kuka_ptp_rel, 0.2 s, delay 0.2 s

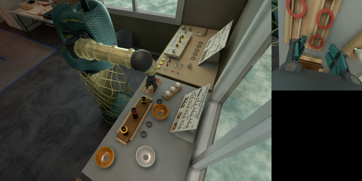R joints 100 8 37 115 -106 -39 24, 522 20 72, 1 1 -100, 100 -8 1, 70. Torso joints 830. Base. Camera 828 -752 1144, -33 51 -80, 90 43 -10

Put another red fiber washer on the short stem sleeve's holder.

PTP_REL {A1 -1.79, A2 -0.60, A3 -0.70, A4 -1.41, A5 -1.66, A6 0.48, A7 0.97}
